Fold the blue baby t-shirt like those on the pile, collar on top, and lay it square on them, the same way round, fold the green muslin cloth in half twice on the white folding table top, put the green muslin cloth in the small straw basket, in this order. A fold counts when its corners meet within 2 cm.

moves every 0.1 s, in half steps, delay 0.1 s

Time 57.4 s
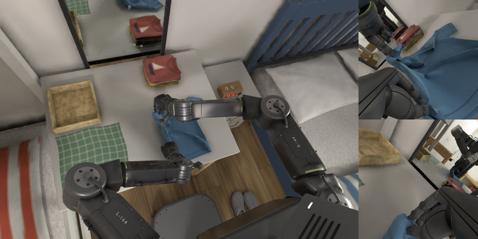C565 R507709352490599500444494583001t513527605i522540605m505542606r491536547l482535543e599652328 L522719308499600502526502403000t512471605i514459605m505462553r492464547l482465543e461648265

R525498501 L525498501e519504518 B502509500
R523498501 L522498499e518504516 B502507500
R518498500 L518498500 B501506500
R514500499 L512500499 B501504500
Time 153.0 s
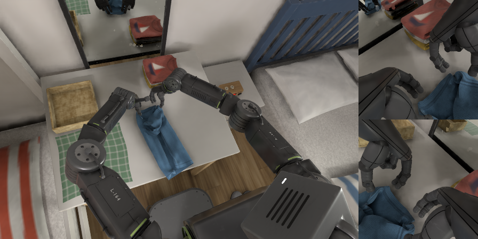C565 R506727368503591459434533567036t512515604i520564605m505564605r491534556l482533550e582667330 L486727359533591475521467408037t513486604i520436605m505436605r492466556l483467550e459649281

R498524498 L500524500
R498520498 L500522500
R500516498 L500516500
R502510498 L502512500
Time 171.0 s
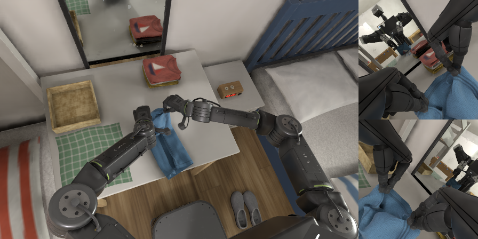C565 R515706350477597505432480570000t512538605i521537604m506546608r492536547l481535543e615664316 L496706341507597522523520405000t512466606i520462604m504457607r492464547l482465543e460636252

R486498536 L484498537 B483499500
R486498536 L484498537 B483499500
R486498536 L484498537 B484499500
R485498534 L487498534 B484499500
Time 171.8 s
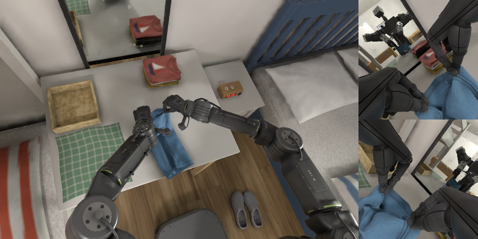C565 R515706350477597505432480570000t512538605i521537604m506546608r492536547l481535543e611662303 L496706341507597522523520405000t512466606i520462604m504457607r492464547l482465543e471636246

R491498525 L489498525 B489500500
R490500521 L491498523 B489500500
R492498518 L492498518 B491500500
R493498514 L493498514e518498514 B492499500
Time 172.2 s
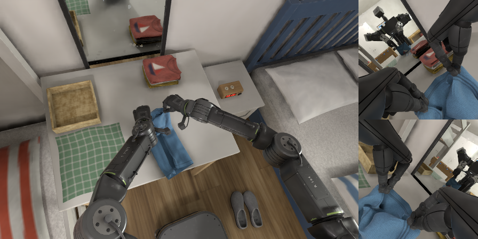C565 R515706350477597505432480570000t512538605i521537604m506546608r492536547l481535543e608661298 L496706341507597522523520405000t512466606i520462604m504457607r492464547l482465543e475636244

R497498513 L495498513 B494499500
R498498511 L498498511 B495500500
R499498506 L499498506 B497500500
R498498502 L498498502 B498500500
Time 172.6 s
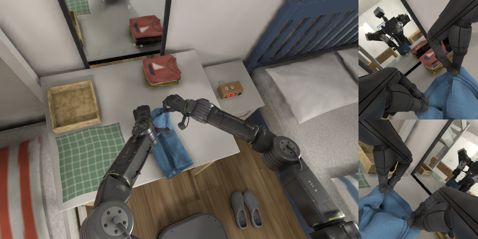C565 R515706351477597505432480570000t512538605i521537604m506546608r492536547l481535543e606661295 L496706342506597522523520405000t512466606i520462604m504457607r492464547l482465543e479636243

hold
hold
hold
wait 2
R505494493502500502500 L504494491
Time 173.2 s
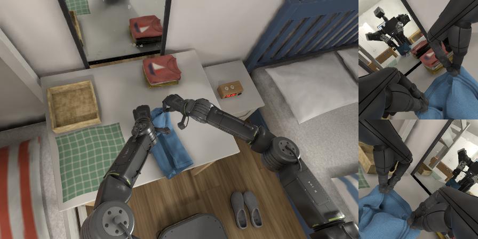C565 R515706351477597506432480570000t512538605i521537604m506546608r492536547l481535543e606661294 L495706342506597522523520405000t512466606i520462604m504457607r492464547l482465543e480636243

R508490488 L507492486502500502500
R512486481507500503500 L512486479505500503500
R515480474507500503500 L514482472509500504500
R519476467511500504500 L519478465512500506500
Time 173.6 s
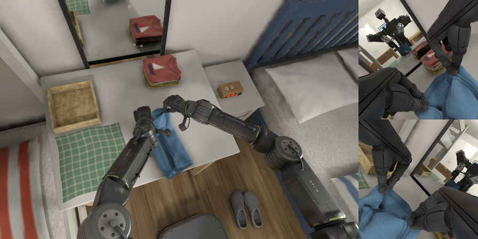C565 R515704349476597508432478570000t512538605i521537604m506546608r492536547l481535543e608661295 L496704340505597524523522405000t512466606i520462604m504457607r492464547l482465543e478636242

R522474460512500506500 L523474458512500506500
R525476455514500507500 L526476453513500505500t502481493i498506497m500511494
R526480453514500509500 L528478451514502507500t502479492i497507497m500512493
R526486453514500509500 L527486449514502507500t502477491i497508496m501513493e475506473
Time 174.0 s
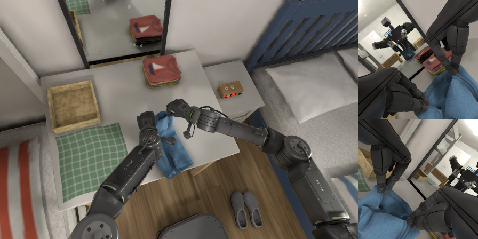C565 R519700343473595515433470568000t512538605i521537604m506546608r492536547l481535543e617662296 L500700333502595531522530407000t512464606i520462604m502458607r492464547l482465543e473636237

R528490451514500507500 L529492446514500507500t502477491i496509496m502513493
R527496449514500507500 L529496446514500507500t501475489i495512495m498515492
R529500448514500507500e545524492 L529500446514500507500t500474488m497516491
R529502446514498509500 L529502448514500507500
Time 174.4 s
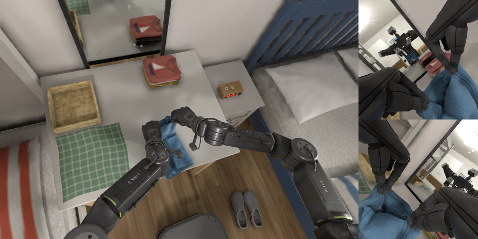C565 R523699336469592523435462565000t512538605i521537604m506546608r492536547l481535543e626666296 L504699325498592539520538410000t514463605i521460605m505457608r492464547l482465543e468638231

R529506446514498507500 L529506448514500507500
R529506446514498507500 L529506448514500507500
R529508448514500507500 L529508448514500507500
R527510449512500508500 L529510448514500509500e497522495
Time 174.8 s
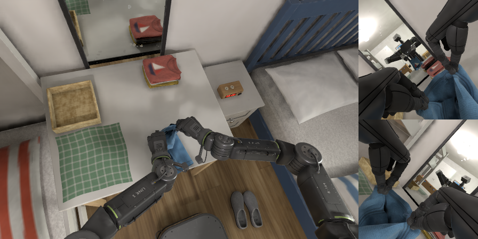C565 R527699328465589530436454562000t512538605i521537604m506546608r492536547l481535543e633671294 L508699318494589545519545413000t515463605i521460605m506457608r492464547l482465543e465642228

R527512449512500508500 L527514449514500507500
R525518449512500508500 L528516451514500507500
R526522453514500507500e529534475 L526522453514500507500
R525530455512500508500e527534473 L525528455512500508500
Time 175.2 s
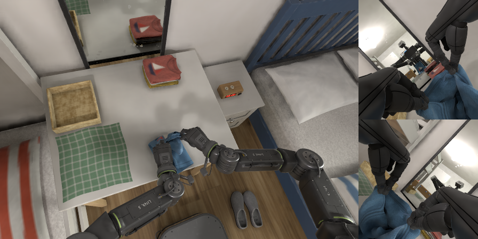C565 R532701320461585536438447558000t512538605i521537604m506546608r492536547l481535543e639678290 L513701310490585552517553417000t515463605i521460605m506457608r492464547l482465543e465646226

R523534458512500508500 L523532458512500506500
R520534463510500506500 L520534463510502506500t500481492i496509496m498512493e503544495
R515530468509500504500 L518530469509502504500t499486495i497507497m499510495e501552487
R513524477507500503500 L513524477e501548485
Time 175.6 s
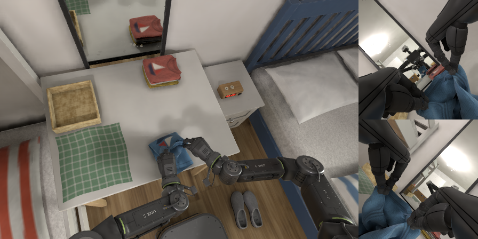C565 R536707313457580542441440554000t512538605i521537604m506546608r492536547l481535543e644684286 L517707302487580559514560421000t515464606i520459605m507457608r492464547l482465543e465652226

R508518482 L508518482505500503500e501540487
R506510488502500502500 L506510488
hold
hold
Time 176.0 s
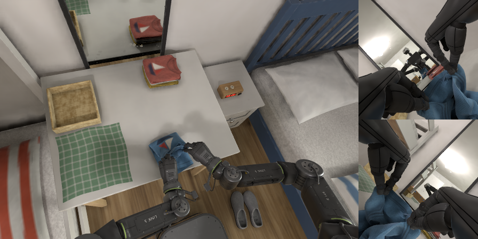C565 R537710310457579544442438553000t512538605i521537604m506546608r492536547l481535543e646687283 L518710300486578560513562423000t516465606i521459605m508458608r492464547l482465543e465659224

hold
hold
hold
L500498500
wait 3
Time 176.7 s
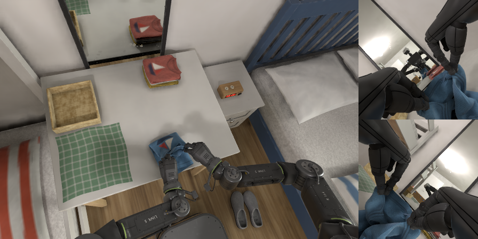C565 R537710310457578544442438553000t512538605i521537604m506546608r492536547l481535543e646687283 L518710300486578561513562423000t516465606i521459605m507458608r492464547l482465543e465660224

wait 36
R503502495 L501502496
R505504493502500502500 L504506491502500500500e500518492
R508510488 L507510486e501528487
R511514483504500501500 L510514481504500501500e503536485
R514520478505498503500 L511520477505500503500e504540483
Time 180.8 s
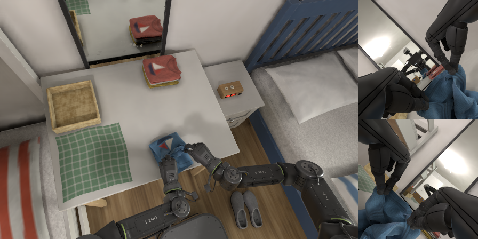C565 R538711309456578545442437552000t512538605i521537604m506546608r492536547l481535543e646688282 L519711299486578561513563423000t516465606i521459605m507458608r492464547l482465543e465662223

R515526474505498503500 L512526473507498503500e507550478
R517530474507500505500 L514530470507498503500e508556474
R517532474507500503500 L514532470507500505500e510558471
R517534474507500505500 L514534472507500505500e511558469
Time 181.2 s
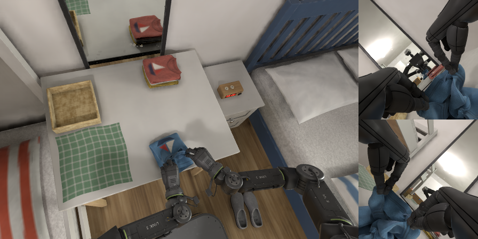C565 R539714306455576546442435550000t512538605i521537604m506546608r492536547l481535543e649690279 L520714296485576563512565425000t516465606i521459605m507458608r492464547l482465543e466669220

R515534476507500505500 L513534475507500505500e513556466
R515536476507500505500 L513534475509500504500e515554466
R515536476509500504500 L513536475509500504500e515552466
R515536476509500504500 L513536475509500504500e517552465
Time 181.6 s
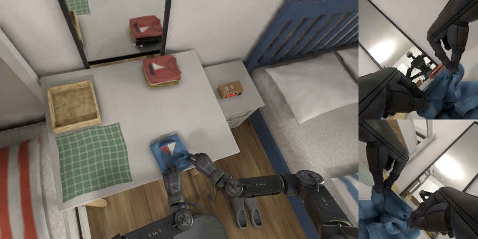C565 R542720302453573550444432547000t512538605i521537604m506546608r492536547l481535543e651694274 L523720291482573566511568428000t516465606i521459605m507458608r492464547l482465543e468679214

R514536478509500504500 L511536477509500504500e519548465
R513532483507500505500 L510534479507500505500e518542469
R509528486507500505500 L509530484507500505500e517534474
R508524488 L508522488e514528480
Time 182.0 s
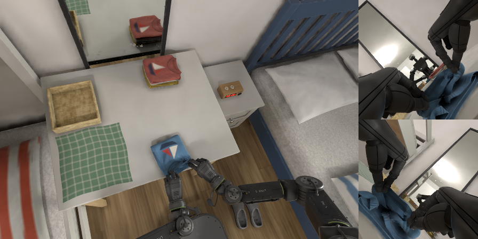C565 R544726299451569553446428544000t512538605i521537604m506546608r492536547l481535543e653698270 L524726288481569570509572431000t516465606i521459605m507458608r492464547l482465543e471687208

R506516490504500501500 L506516490505500503500e511520483
R505510495 Le506512488
L501504496
hold
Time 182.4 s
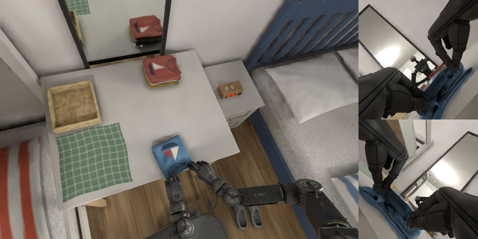C565 R546730297450567555447426542000t512538605i521537604m506546608r492536547l481535543e653699267 L525730286479567571508574433000t516465606i521459605m507458608r492464547l482465543e473691205

R500500498
hold
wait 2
R502500498502500502500 L502500498502500500500
R503500495505500503500 L502500498504500501500e504510491
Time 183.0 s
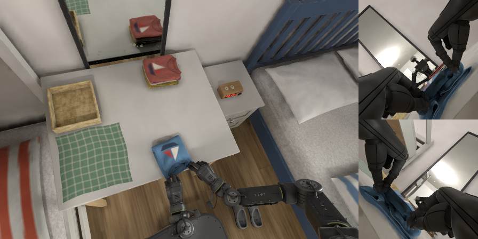C565 R545730297450567555447426542000t512538605i521537604m506546608r492536547l481535543e653699267 L525730286479567572508574433000t516465606i521459605m507458608r492464547l482465543e474691205

R503502493507500505500 L503502495507500505500e509516484
R505504493510500506500 L503504493510500506500
R504506491512500508500 L504508489514502507500e512520481
R506508488514502509500 L506508488516502507500e514522480
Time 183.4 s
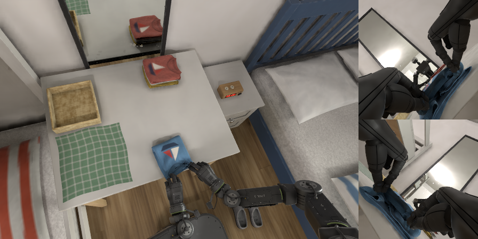C565 R546730297449565557448424540000t512538605i521537604m506546608r492536547l481535543e653700266 L525730286478565573507576435000t516465606i521459605m507458608r492464547l482465543e475693203

R506508488514502509500 L506508488516500507500e516522480
R506508488514500509500 L506506488514500507500e514520482
R504506491512500506500 L504506491510500506500e513516483
R503504493509500504500 L503504493507500505500e511514485
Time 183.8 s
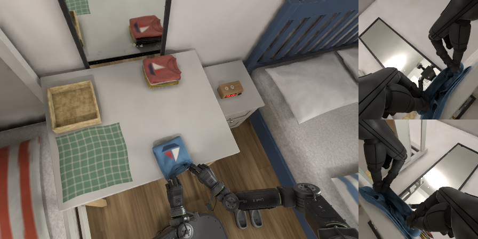C565 R546731295446557563453418533000t512538605i521537604m506546608r492536547l481535543e653702264 L526732284476557579503582442000t516465606i521459605m507458608r492464547l482465543e477697200

L501502496505500503500
L502500498
R502500498
hold
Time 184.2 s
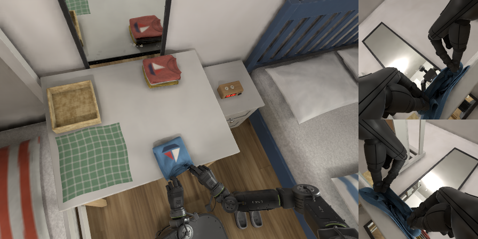C565 R547732295445553565454416530000t512538605i521537604m506546608r492536547l481535543e653703263 L526732284475553581501584445000t516465606i521459605m507458608r492464547l482465543e478698198

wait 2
Rt503522490i496494497m498485491r500500501l500499500 Lt498487496i498506498m498507496
Rt501508496i499503500m499495495r500500503l501498502 Lt497497498i500498500m499499497r500500502l500500502
Rt500490500i500514502m499506497r500498506l501498505 Lt497509499i500489501m499488499r500503505l501503504
Rt500484500i500517501m499510498r500498507l501498506 Lt497513499i500487501m499485499r500502504l501502506
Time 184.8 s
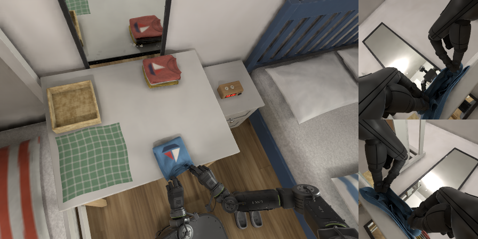C565 R547732295445553565454416530000t512538605i520540605m506547607r492536549l482534544e653703263 L526732284475553581501584445000t515465606i521458606m506456607r492464548l482465544e478698198

Rt501482500i500514501m500510499 Lt498515499i499487500m499487499r500501503
Rt500489500i500508500m500507500r500499503l500500503 Lt499508499i499492499m499494499r500500502l500500503
Rt500496500i500503500m500502500 Lm500499499
Rr500500501 Lr500500502l500500501
